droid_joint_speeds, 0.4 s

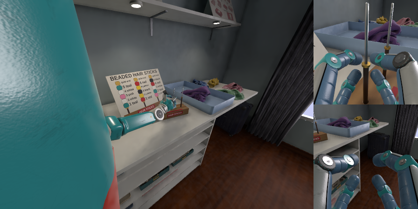R joints 5 29 -73 108 -86 -42 -123, 320 -29 147, 85 53 0, 38 -61 -70, 30, tips 0 -22 123, 22 0 123, 0 21 123, -22 0 123. L joints 6 15 11 68 -127 -19 -83, 535 543 119, 89 45 3, 30 -64 71, 21, tips 0 17 123, 15 0 123, 0 -18 122, -18 0 122. Torso joints 565. Base. Head 58 28. Camera 124 77 407, 47 75 -47, 85 -53 0

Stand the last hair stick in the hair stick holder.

[0.00, 0.00, 0.00, 0.00, 0.00, 0.00, 0.00, 0.77, 0.000, 0.000, 0.000, 0.000, 0.000, 0.000, 0.000, 0.000, 0.000, 0.000, 0.000, 0.000, -0.12, -0.10, 0.06, 0.21, 0.01, 0.07, -0.10, 0.81, 0.000, -0.003, 0.003, 0.000, 0.000, 0.000, 0.000, 0.000, 0.002, 0.006, 0.000, 0.002, 0.000, 0.000, 0.000, 0.000, 0.00, 0.00]
